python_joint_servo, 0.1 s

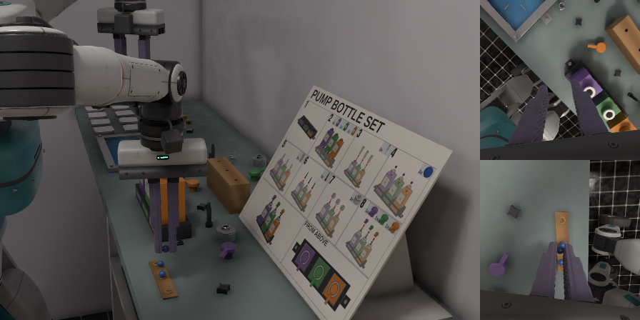R joints 115 59 -118 128 -85 77 -22, 354 -240 71, 0 0 -100, -100 5 0, 10. L joints 123 46 -93 124 -60 94 -36, 320 160 229, 0 0 -100, 91 -42 0, 35. Torso joints 327. Base. Camera 307 -1092 509, 18 93 -33, 98 -18 2
right.servo_j([2.000, 1.027, -2.067, 2.234, -1.476, 1.341, -0.383])
right.gripper.move(0.010)
left.servo_j([2.143, 0.797, -1.625, 2.161, -1.040, 1.646, -0.636])
left.gripper.move(0.035)
torso.move(0.327)
base.move(0.000, 0.000, 0.000)

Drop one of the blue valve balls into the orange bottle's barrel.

right.servo_j([2.061, 0.891, -2.010, 2.198, -1.350, 1.361, -0.309])
right.gripper.move(0.007)
left.servo_j([2.143, 0.797, -1.625, 2.162, -1.040, 1.645, -0.636])
